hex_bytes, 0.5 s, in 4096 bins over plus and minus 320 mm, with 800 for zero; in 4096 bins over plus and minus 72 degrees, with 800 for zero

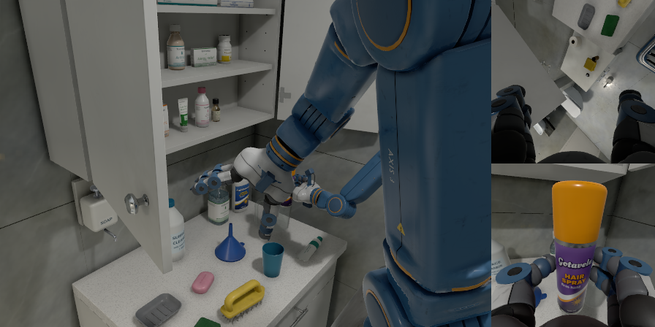R 170 558 1118, -63 7 77, 77 0 63, 42, tips 0 -32 115, 15 33 117, -15 32 117. L -7 315 543, -58 81 8, 80 59 -11, 115, tips 0 72 116, 15 -71 117, -15 -71 117. Camera 1704, 1 40 92, 100 -3 0

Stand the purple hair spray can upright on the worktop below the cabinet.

4AE82382B7F7801800C38800800800800800800800800800800800800800800800000800800800800800800800800800
